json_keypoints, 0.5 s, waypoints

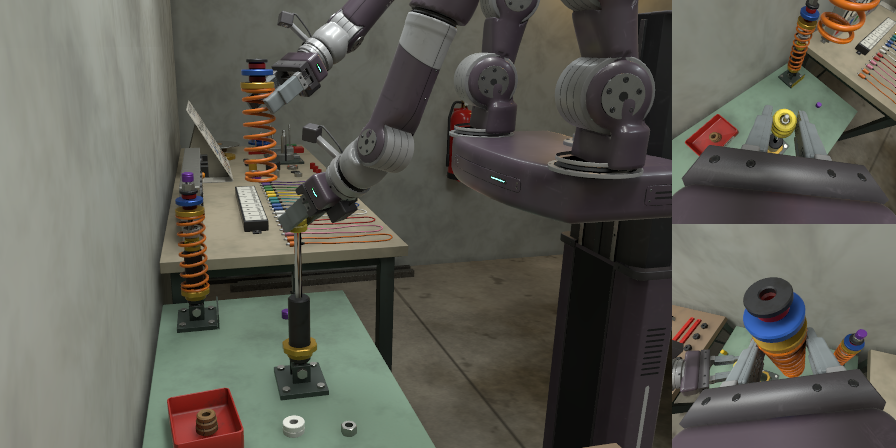R 506 -150 1180, 76 36 -55, 43 -90 0, 58. L 472 7 1003, 48 -63 -61, -80 -60 0, 33. Base. Camera 616 971 1274, -20 -94 -28, -98 21 0
{"right": {"points": [415.1, -193.0, 1245.9, 489.2, -114.9, 1180.1, 522.4, -185.3, 1179.9]}, "left": {"points": [415.1, 82.8, 1076.5, 451.2, -8.8, 1003.0, 493.5, 23.2, 1002.9]}, "base": [0.0, 0.0, 0.000]}

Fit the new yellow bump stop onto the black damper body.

{"right": {"points": [416.4, -193.0, 1246.7, 492.8, -119.3, 1181.2, 521.7, -180.4, 1181.1]}, "left": {"points": [417.0, 84.2, 991.7, 457.8, -4.2, 918.3, 491.9, 21.8, 918.5]}, "base": [0.1, 0.0, 0.000]}
